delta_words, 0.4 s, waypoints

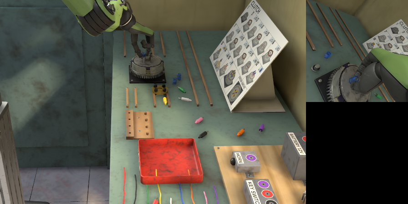R -15 729 1529, 11 99 -13, 86 -3 51, 4, tips 15 33 124, 16 60 125, 6 43 73, -10 40 64. Base. Camera 814, 2 53 85, 100 -3 0

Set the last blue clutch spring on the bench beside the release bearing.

R up 5 tipaway 0 close 4t501510497i501492498m500500495r500500497 B500500500
